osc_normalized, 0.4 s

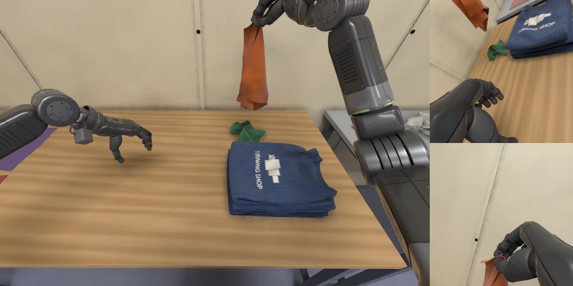R 704 -118 1292, 54 54 -64, 75 4 66, 0, tips 14 43 123, 21 55 125, 4 55 125, -13 50 122, -27 53 109. L 480 244 992, -1 0 -100, -64 76 0, 69, tips 15 -5 125, 21 -89 125, 4 -89 125, -13 -89 122, -27 -89 109. Base. Head 0 41. Camera 94 -1 1397, 73 0 -69, 0 -100 0

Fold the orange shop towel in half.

[0.000, 0.007, 0.001, 0.000, 0.000, 0.000, 1.00, 0.000, 0.000, 0.000, 0.000, 0.000, 0.000, 0.000, 0.000, 0.000, 0.000, 0.000, 0.000, 0.000, 0.000, 0.000, 0.000, 0.006, -0.001, 0.000, 0.000, 0.000, -0.45, 0.000, 0.000, 0.000, 0.000, 0.000, 0.000, 0.000, 0.000, 0.000, 0.000, 0.000, 0.000, 0.000, 0.000, 0.000, -0.044, 0.710, -0.002, 0.000, 0.000]
